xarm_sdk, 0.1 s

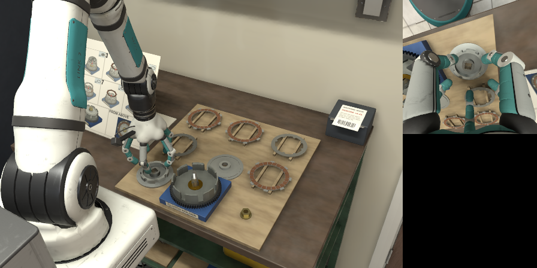R 458 151 75, 0 0 -100, 94 35 0, 80, tips 0 -48 147, 46 -15 147, 28 39 147, -28 39 147, -46 -15 147. Base. Camera -191 -444 845, 65 43 -63, 51 -86 -5
arm.set_servo_cartesian([458.4, 151.4, 74.8, -179.9, 0.1, 110.7])
arm.set_gripper_position(430)
arm.move_thumb(0.0, -48.0, 146.5)
arm.move_index(45.6, -14.5, 146.9)
arm.move_middle(28.5, 38.7, 146.5)
arm.move_ring(-28.4, 38.5, 146.8)
arm.move_little(-45.6, -14.6, 146.9)
base.move(0.0, 0.0, 0.0)

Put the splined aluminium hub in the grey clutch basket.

arm.set_servo_cartesian([454.8, 148.6, 56.8, -179.8, -0.1, 110.7])
arm.set_gripper_position(429)
arm.move_thumb(0.0, -47.7, 146.8)
arm.move_index(46.0, -14.6, 147.0)
arm.move_middle(28.8, 38.8, 146.9)
arm.move_ring(-28.6, 38.7, 146.9)
arm.move_little(-46.0, -14.6, 147.0)
